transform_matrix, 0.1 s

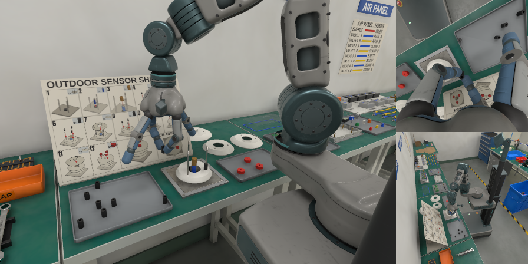R 402 276 132, 0 1 -100, 87 49 1, 6, tips 0 -13 156, 111 0 148, 0 12 157, -112 0 148. Base. Camera -136 396 411, 85 -34 -40, -35 -94 5
matrix: -0.489 0.872 0.002 0.402 0.872 0.489 0.007 0.276 0.005 0.005 -1.000 0.132; gripper: 0.006; thumb: 0.000 -0.013 0.156; index: 0.111 0.000 0.148; middle: 0.000 0.012 0.157; ring: -0.112 0.000 0.148
base: 0.000 0.000 0.000

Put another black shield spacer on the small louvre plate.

matrix: -0.606 0.796 -0.004 0.405 0.796 0.606 0.000 0.227 0.002 -0.003 -1.000 0.143; gripper: 0.000; thumb: 0.000 -0.006 0.152; index: 0.104 0.000 0.152; middle: 0.000 -0.001 0.149; ring: -0.105 0.000 0.153
